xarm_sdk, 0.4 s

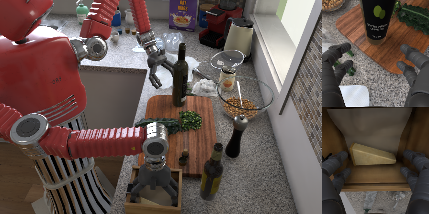R 610 113 61, 13 -12 -98, 69 72 0, 99, tips 18 -57 147, 18 58 146, -18 58 147, -18 -58 147. L 181 523 96, 76 -4 -65, -5 -100 0, 88, tips 18 52 147, 18 -52 146, -18 -52 146, -18 52 147. Camera 955 -147 820, -59 48 -65, 63 78 1
right.set_servo_cartesian([609.6, 113.3, 60.8, 179.9, 10.1, 136.3])
right.set_gripper_position(667)
right.move_thumb(18.5, -57.4, 146.6)
right.move_index(18.4, 57.6, 146.4)
right.move_middle(-18.4, 57.6, 146.8)
right.move_ring(-18.4, -57.7, 146.7)
left.set_servo_cartesian([181.3, 522.8, 96.5, -179.9, -49.2, -3.1])
left.set_gripper_position(592)
left.move_thumb(18.3, 52.2, 146.7)
left.move_index(18.4, -51.7, 146.3)
left.move_middle(-18.4, -52.1, 146.5)
left.move_ring(-18.4, 52.0, 146.8)

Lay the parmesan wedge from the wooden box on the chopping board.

right.set_servo_cartesian([609.0, 113.3, 54.1, 179.9, 10.1, 136.3])
right.set_gripper_position(671)
right.move_thumb(18.5, -57.6, 146.5)
right.move_index(18.4, 58.2, 146.9)
right.move_middle(-18.4, 58.1, 146.7)
right.move_ring(-18.4, -58.1, 146.7)
left.set_servo_cartesian([181.4, 522.9, 96.4, -179.9, -49.2, -3.0])
left.set_gripper_position(595)
left.move_thumb(18.8, 52.5, 145.9)
left.move_index(18.4, -51.4, 146.2)
left.move_middle(-18.4, -51.8, 146.5)
left.move_ring(-18.4, 51.6, 146.8)
